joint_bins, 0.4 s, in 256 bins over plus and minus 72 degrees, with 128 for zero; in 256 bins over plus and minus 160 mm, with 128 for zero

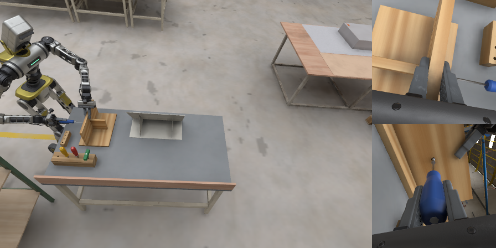R joints -24 42 -24 115 73 25 46, 397 -205 86, 96 30 1, 0 -4 100, 27. L joints 75 -4 -76 51 -98 57 -23, 566 -151 157, 19 -57 -80, -95 -32 0, 16. Torso joints 422. Base. Camera 1452 -892 1437, -12 60 -79, 94 31 10

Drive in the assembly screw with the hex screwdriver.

128 134 124 131 138 133 186 0 128 128 128 128 128 128 128 0 128 128 128 128
